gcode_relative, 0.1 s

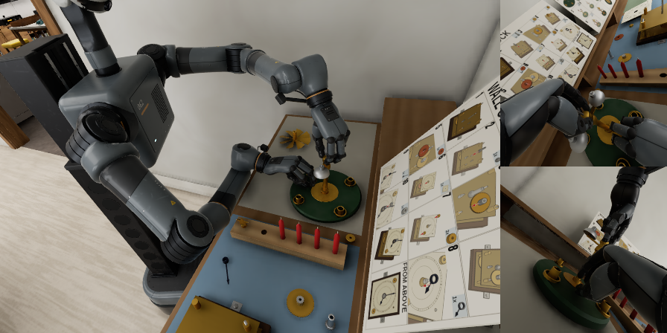R 563 -122 42, 64 -32 -70, 63 -32 71, 11, tips 17 33 124, 25 61 124, 6 61 124, -13 40 67. L 604 -147 158, 0 -1 -100, -42 91 -1, 12, tips 20 -33 122, 25 -62 124, 6 -61 124, -14 -42 56. Base. Camera 475 -691 629, -11 74 -66, 99 2 -14

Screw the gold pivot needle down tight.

T1 G91 G1 X0.0 Y0.0 Z0.0 A0.0 B0.0 C0.0 S24.0
T2 G91 G1 X-0.4 Y0.3 Z-0.2 A0.4 B-0.2 C-0.7 S0.3
